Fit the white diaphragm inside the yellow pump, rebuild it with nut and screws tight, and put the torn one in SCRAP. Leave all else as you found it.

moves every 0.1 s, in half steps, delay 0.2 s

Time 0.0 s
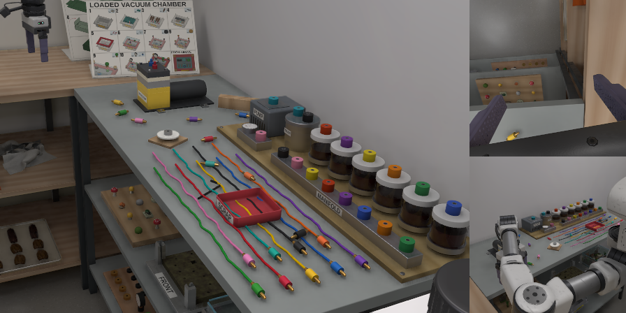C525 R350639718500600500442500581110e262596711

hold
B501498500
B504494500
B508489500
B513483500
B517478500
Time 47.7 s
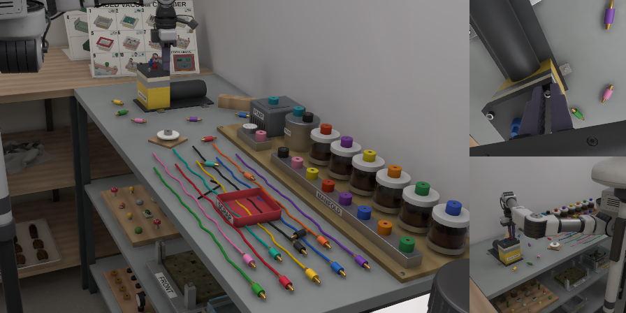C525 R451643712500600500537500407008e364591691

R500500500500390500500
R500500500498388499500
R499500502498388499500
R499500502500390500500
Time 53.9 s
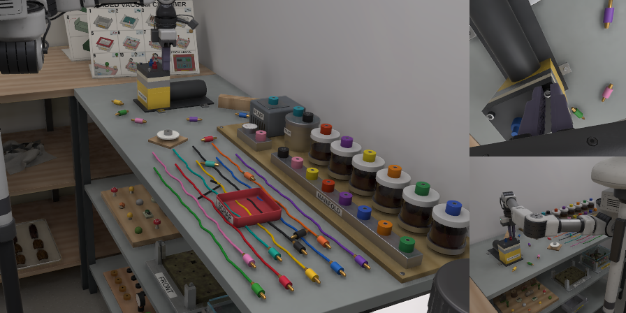C525 R451643712500600499536499407008e364591691

R500500500500388500500
R500500500500390500500
R499500502500390500500
R499500502500388500500
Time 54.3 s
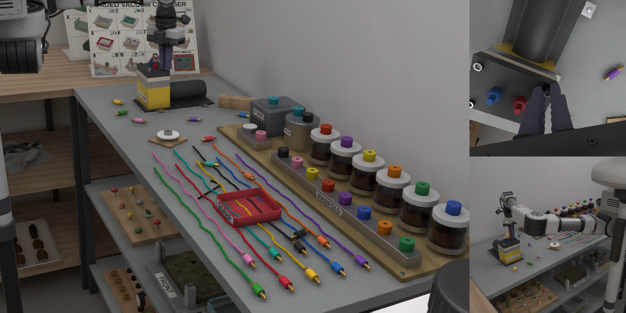C525 R451643712500600499594500465008e364589691

R499500502500388500500
R500500500500388500500
R500500500500388500500
R499500502500394500510e499488497
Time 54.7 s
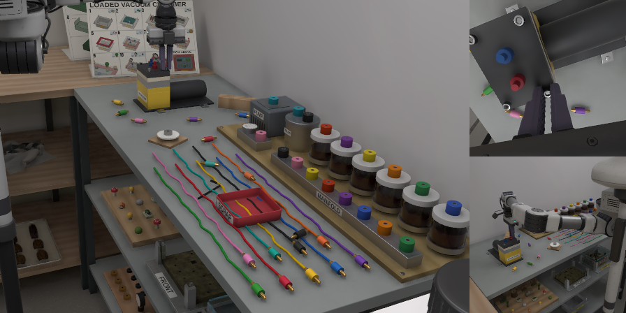C525 R451643712500600499589501545008e364585690

R499500502500416500507
R499500502500442500500
R500500500500470500500
hold
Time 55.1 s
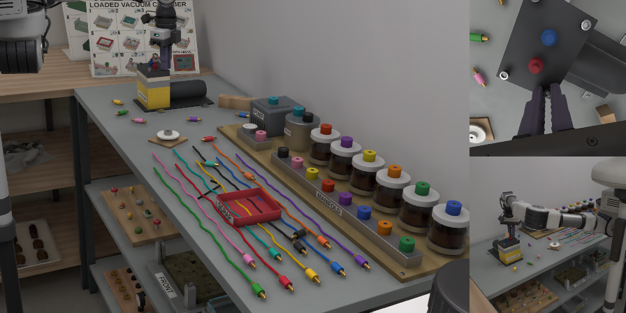C525 R451643712500600499534501594015e364582689

hold
R500500500500500500500
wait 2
R500500500500528500500
R500500500500558500500
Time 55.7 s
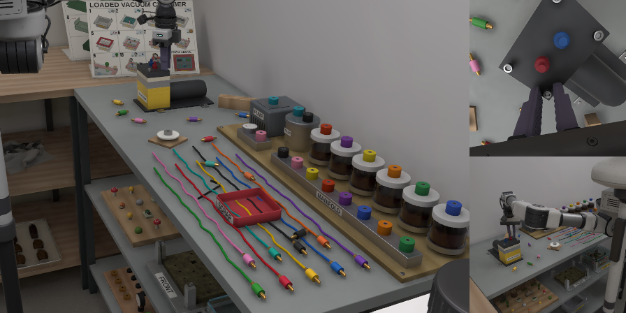C525 R450643712500600499521501598015e364581689

R500500500500584500500
R500500500500600500500
R500500500500608500500
R500500500500610500500
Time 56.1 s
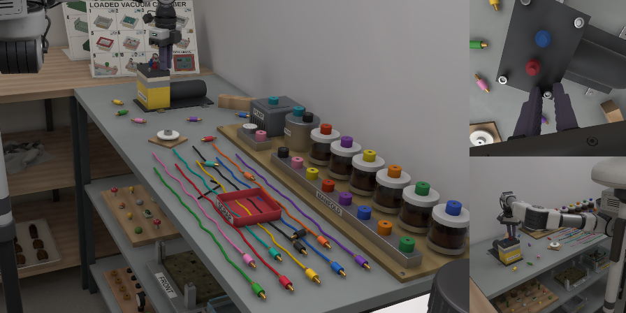C525 R451643712500600499556501583015e364583689

R500500500501610498500e500520504
R500500500501610498500
R500500500500610500500
R501500498500610500500
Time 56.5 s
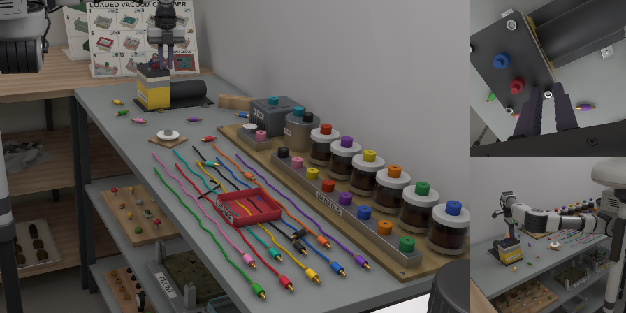C525 R451642712500600499599500516015e364586690

R501500498500612500500
R500500500502610501500
R502500501502610501500e501520503
R500500500500610500500
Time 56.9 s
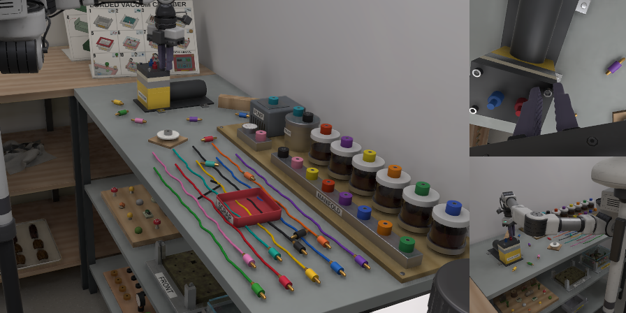C525 R451642712500600499578499438015e364589691

R500502500500610500500
R500500500500610500500
R500500500500610500500
R500500500500610500500
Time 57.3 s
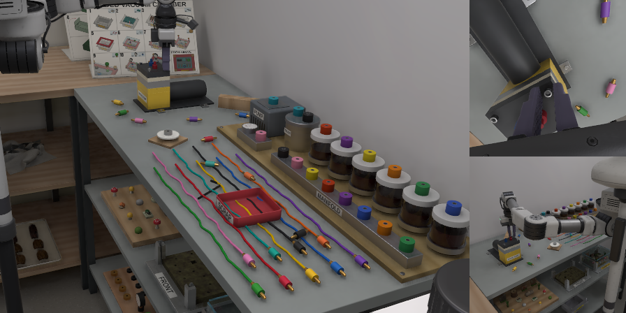C525 R451643712500600500508500400015e364593691

R500500500500610500500
R500500500500610500500
R500500500500610500500
R500500500500610500500
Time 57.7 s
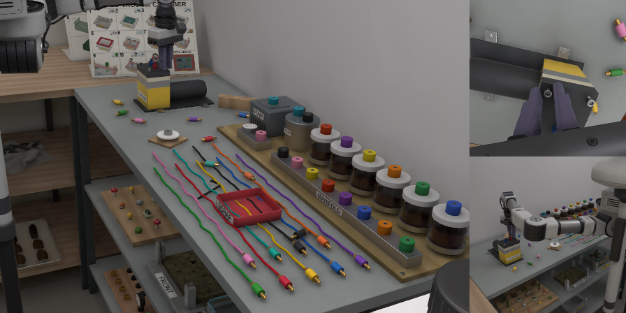C525 R451642712500600499432500427015e364594691

R500500500502610501500
R500500500502610501500e502510501
R500500500500612500500
R500500500500606500484
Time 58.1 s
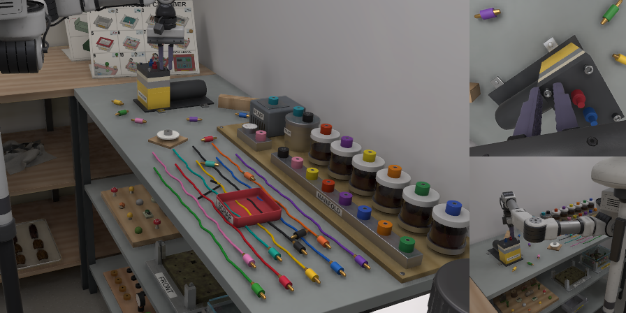C525 R451642712500600499400500500015e364595691

R500500500500578500500
R500500500500544500500
R500500500500506500500
R500500500500474500500
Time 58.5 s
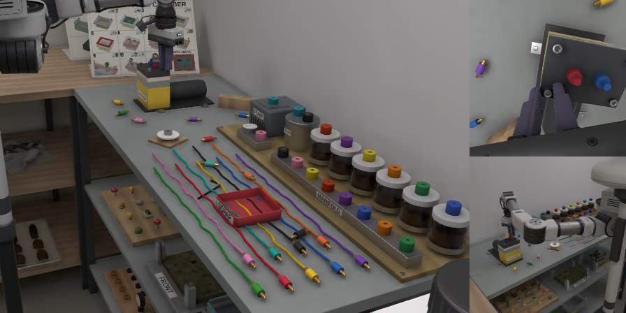C525 R451642712500600499426501567015e364597692

R500500500500436500500
R500500500500404500500
R500500500500390500500
R500500500500390500500e500500500
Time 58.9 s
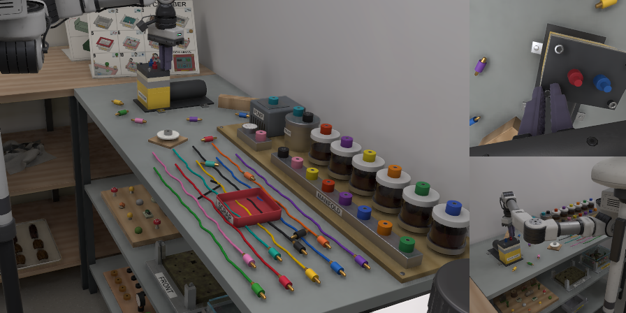C525 R451642712500600499416501554008e364596692

R500500500500390500500
R500500500500388500500
R500500500498388499500
R500500500498388499500
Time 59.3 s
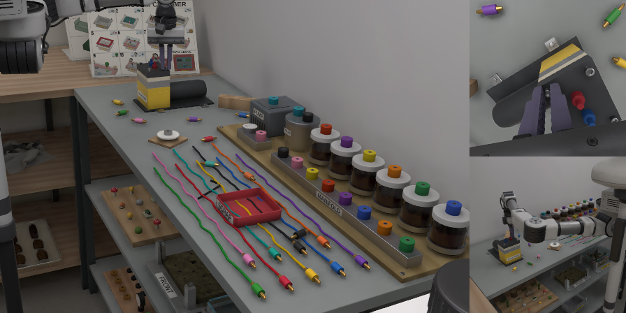C525 R451642712500600500403500475008e364596691

R500500500500388500500
R500500500500388500500
R500500500500390500500
R500500500500390500500
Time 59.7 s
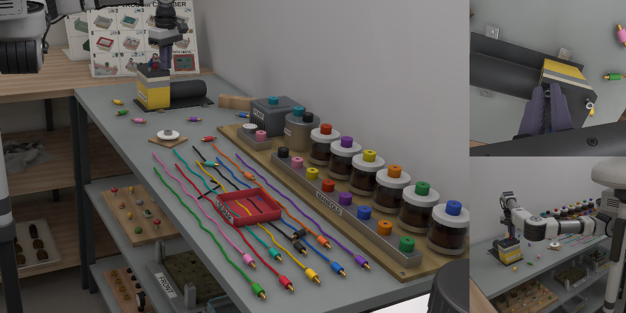C525 R451642712500600500455500411008e364593691

R500500500500388500500
R500500500500388500500
R500500500498388499500
R500500500498388499500e498494499
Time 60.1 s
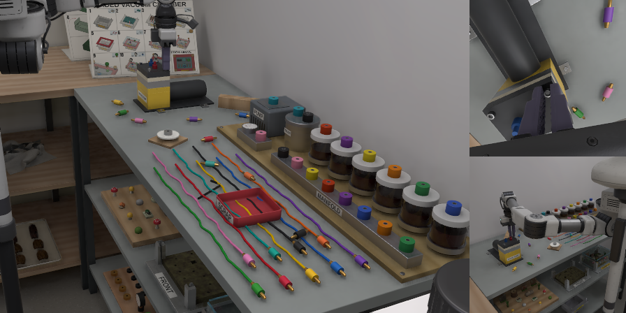C525 R451642712500600500535500406008e364591691

R500500500500390500500
R500500500500390500500
R500500500500388500500
R499500502500388500500
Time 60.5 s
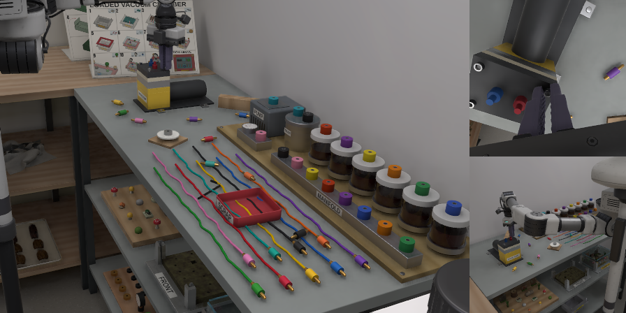C525 R451642712500600499593500463008e364589691

R499500502500388500500
R499500502500388500500
R500500500500390500500e499490497
R500500500500394500510
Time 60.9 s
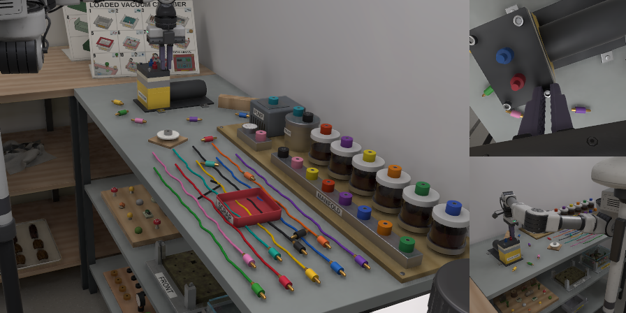C525 R451642712500600499589501545008e364585690

R499500502501414498507
R499500502500440500500
R500500500500468500500
hold
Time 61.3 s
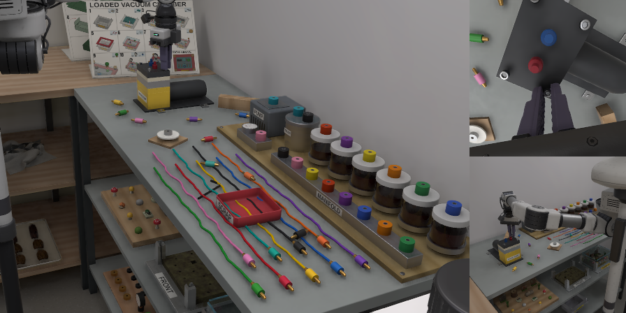C525 R451642712500600500534500594017e364582689

hold
hold
hold
R500500500500528500500
R500500500500560500500
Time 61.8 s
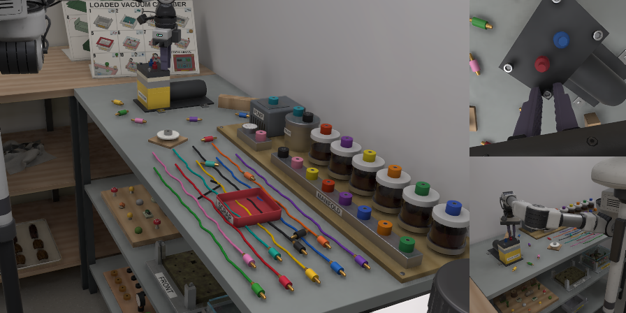C525 R451642712500600500521500598015e364581689

R500500500500586500500
R500500500500602500500
R500500500500610500500
R500500500500612500500
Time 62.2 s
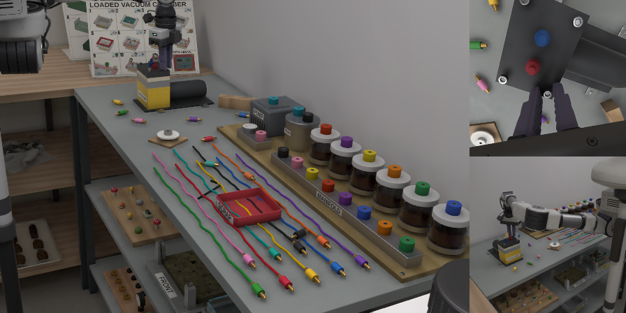C525 R451642712500600499557500582015e364583689

R500500500500612500500e500522504
R500500500500610500500
R500500500500610500500
R500500500502612501500
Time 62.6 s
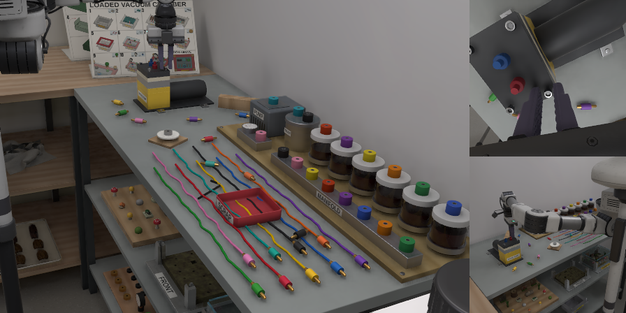C525 R450642712500600499599500514015e364587690

R500502500500612500500
R500500500500612500500
R500500500500612500500
R501500498500610500500
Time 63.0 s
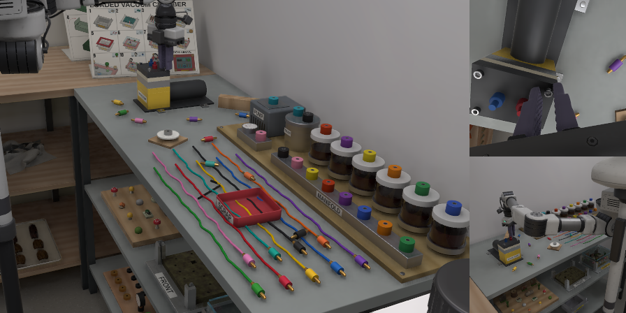C525 R451642712500600499577500436015e364590691

R500500500500610500500
R500500500500612500500e499518502
R500500500500612500500
R500500500500612500500
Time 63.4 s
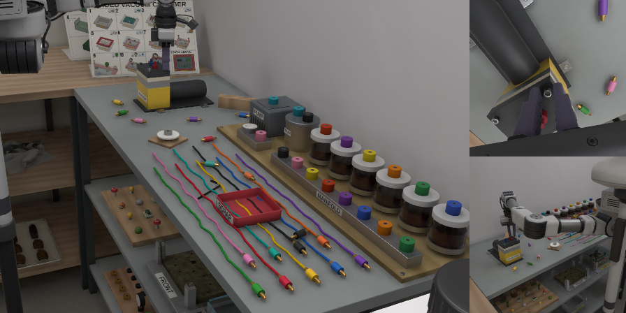C525 R451642712500600499504499400015e364592691

R500500500500612500500
R500500500500610500500
R500500500500610500500
R500500500500612500500
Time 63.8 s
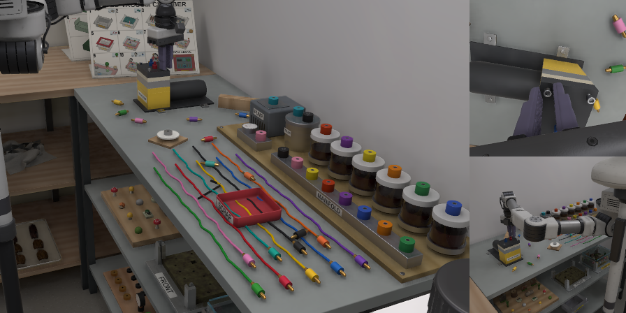C525 R451642712500600499428500430015e364594691

R500500500500612500500
R500500500500612500500
R500500500500612500500
R500500500500606500484e502510501
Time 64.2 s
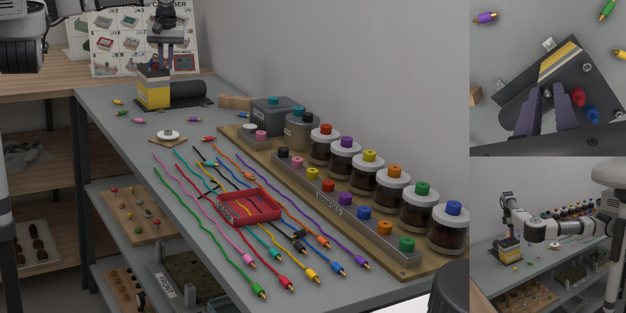C525 R451642712500600499400500506015e364596691

R500500500500578500500
R500502500500544500500
R500500500500508500500
R500500500500476500500
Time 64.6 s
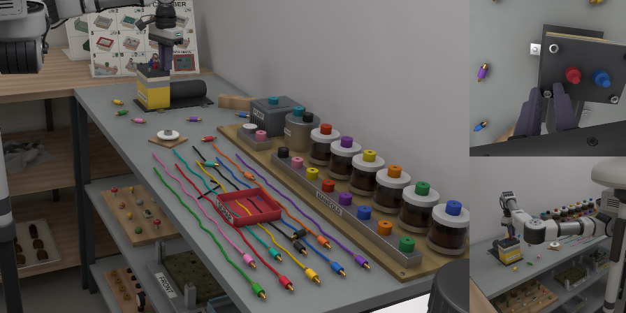C525 R451642712500600499430501572010e365597692

R500500500500436500500
R500500500500404500500
R500500500500390500500
R500498500500388500500
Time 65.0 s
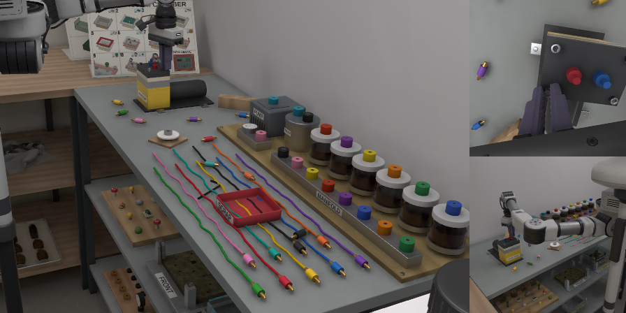C525 R451642712500600499419501559008e365597692

R500498500500390500500e500498500
R499498502500390500500
R499498502500388500500
R499498502500388500500
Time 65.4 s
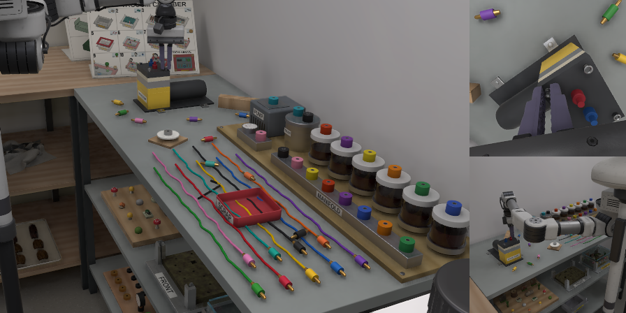C525 R451642712500600499402500481008e364596691

R500498500500388500500
R500498500500388500500
R499498502500388500500
R499498502498390499500
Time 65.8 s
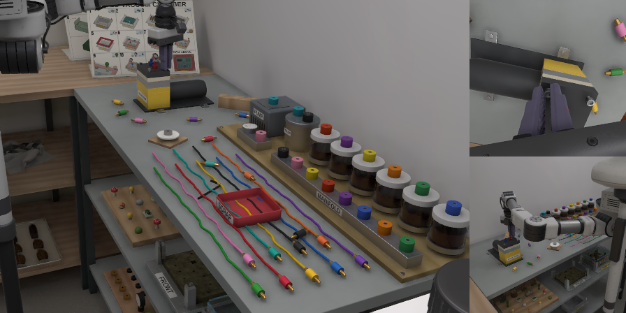C525 R451642712500600500458500409008e364593691

R499496502498390499500
R500496500500388500500
R500496500500388500500
R500496500500388500500
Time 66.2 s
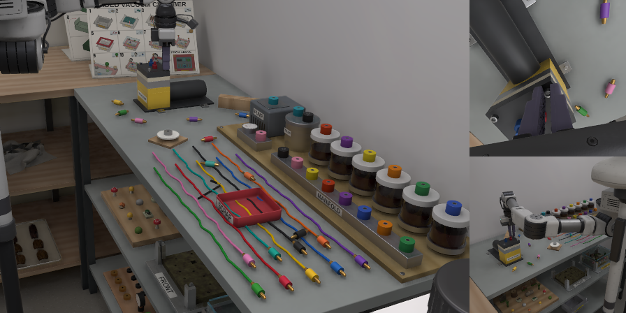C525 R451642712500600499528499404008e364591691

R499496502500388500500e503490499
R499496502500388500500
R500496500500390500500
R500496500498390499500
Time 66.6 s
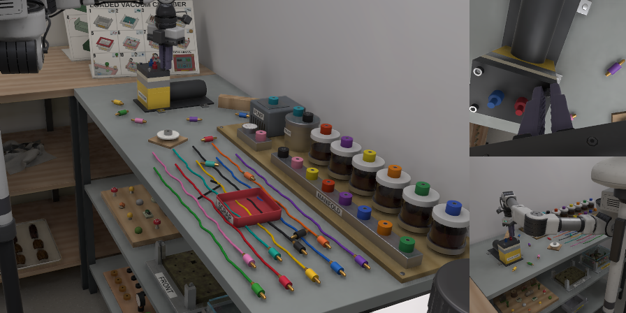C525 R451642712500600500594500467008e364588691

R500494500498388499500
R500494500500388500500
R499494502500388500500
R499494502500392500500
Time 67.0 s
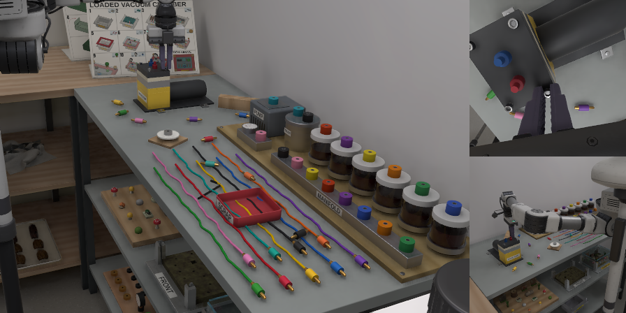C525 R451642712500600499592500538008e364586690

R500496500500406500500
R500500500500428500500e501492498
R500500500500460500500
R500500500500486500500
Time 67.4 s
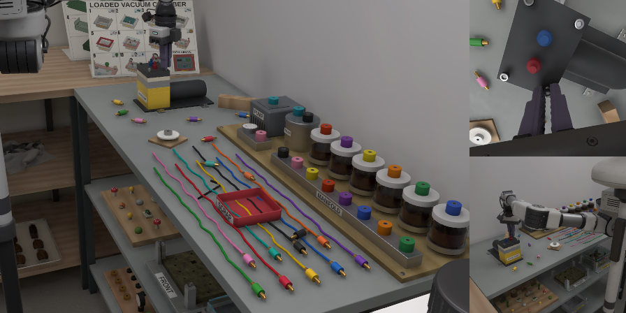C525 R451641712500600499538501592008e364581689

hold
hold
R500502500500500500510
R500504500500500500507
hold
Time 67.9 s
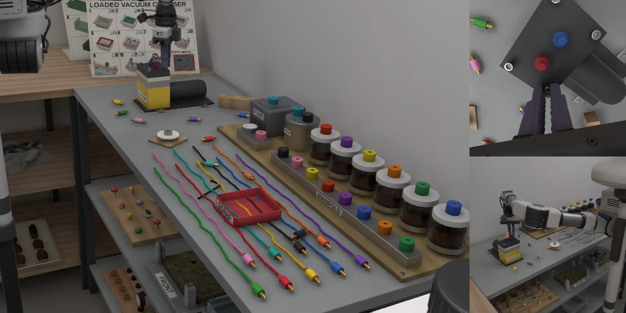C525 R451641712500600499521501598008e364581689

hold
hold
hold
hold
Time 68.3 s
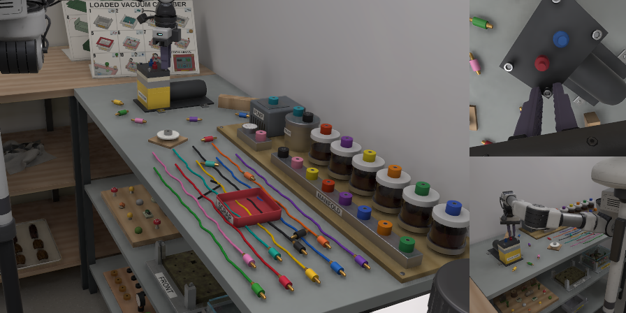C525 R451642712500600499521501598015e364581689

hold
R500500500500546500500
R500498500500592500500
R500498500500608500500
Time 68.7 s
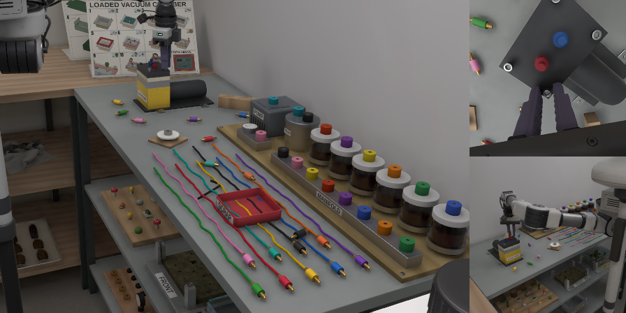C525 R451642712500600499521501598015e364581689

R498498499500608500500
R500498500500608500500
R500496500500610500500e498520504
R500496500502610501500
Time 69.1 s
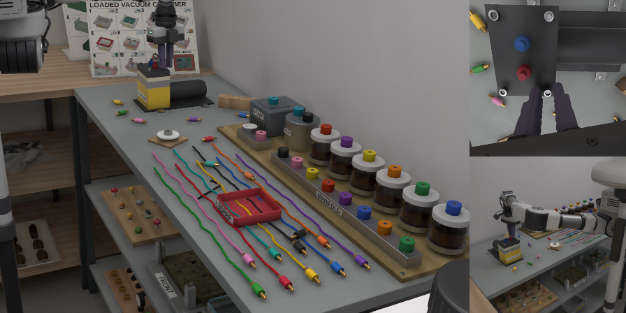C525 R451641712500600499587500550015e364585690

R500498500502610501500
R501498498500610500500
R501498498500608500500
R500498500500608500500
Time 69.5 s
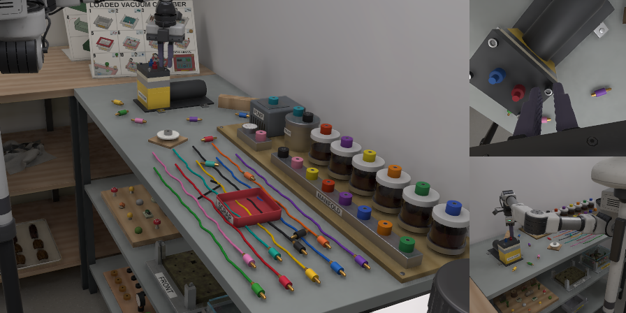C525 R451641712500600500598500480015e364587690

R499496502500604500500
R494494511500580500500
R491494522500554500500e497510501
R480496544500540500500e493514501
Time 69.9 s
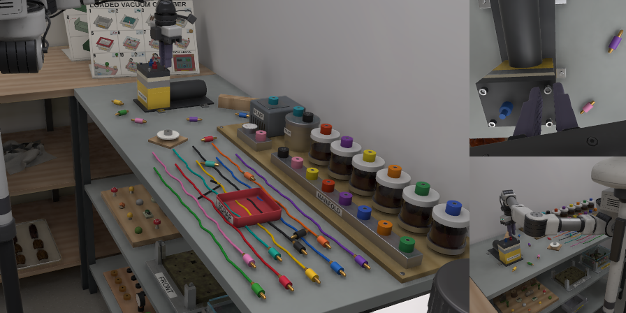C525 R451640712500600499554499416015e364589691

R470498563500538500500e491508500
R464500569500538500500
R466502561500538500500
R476508542500538500500
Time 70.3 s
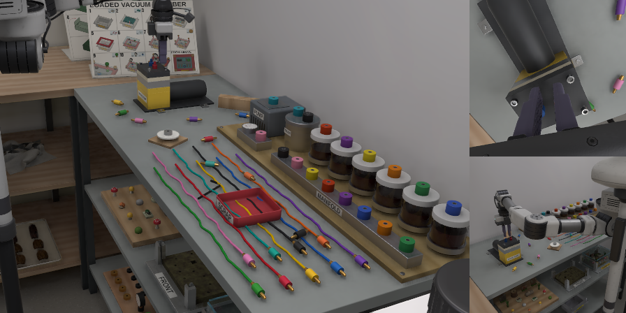C525 R445639723500600499517499401015e363592691

R487512520502542501500
R495510509502566501500
R499506502500594500500
R500504500500606500500
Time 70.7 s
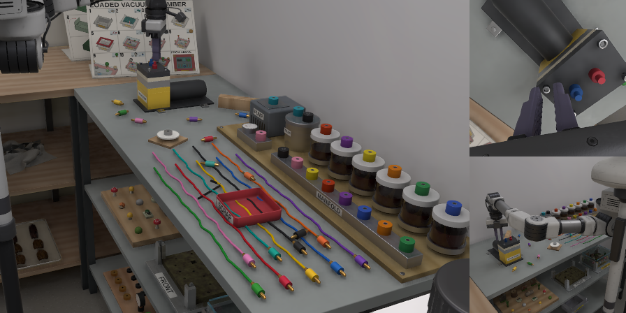C525 R441641730500600499491499400015e362593691

R500504500500610500500
R500504500500610500500
R500504500500610500500
R500504500500610500500
